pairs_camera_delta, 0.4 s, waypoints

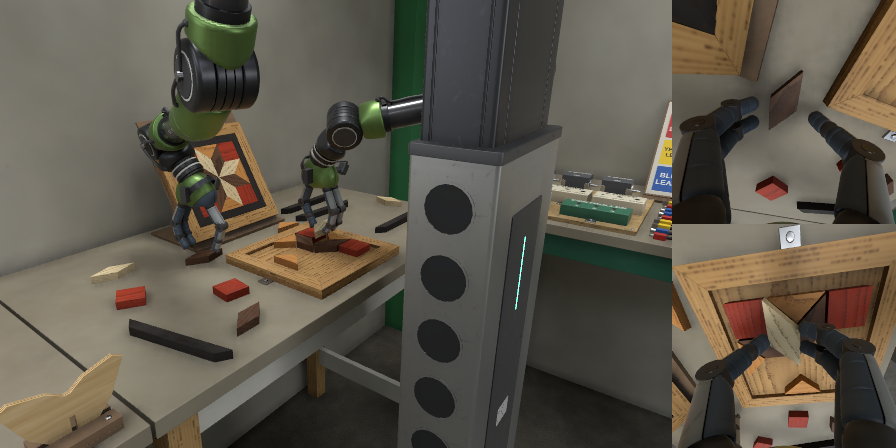R -34 -2 1079, 1 94 35, 76 21 -61, 31, tips 0 -24 146, 12 24 147, -12 24 147. L -289 40 1033, 1 94 34, 92 12 -37, 54, tips 0 36 145, 12 -35 147, -12 -35 147. Base. Camera 426, -1 -94 -34

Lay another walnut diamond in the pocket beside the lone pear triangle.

R: position x=-4 y=+10 z=-1 rotation rx=-0.6 ry=-1.7 rz=-0.2 grip=-15 thumb thumb_x=+0 thumb_y=+5 thumb_z=-2 index index_x=+0 index_y=-4 index_z=-1 middle middle_x=+0 middle_y=-5 middle_z=-1 | L: position x=-1 y=+0 z=+0 rotation rx=+0.0 ry=+0.0 rz=-0.1 grip=+1 thumb thumb_x=+0 thumb_y=+0 thumb_z=+0 index index_x=+0 index_y=+0 index_z=+0 middle middle_x=+0 middle_y=+1 middle_z=+0 | base forward=+0 left=+0 turn_left=+0.0
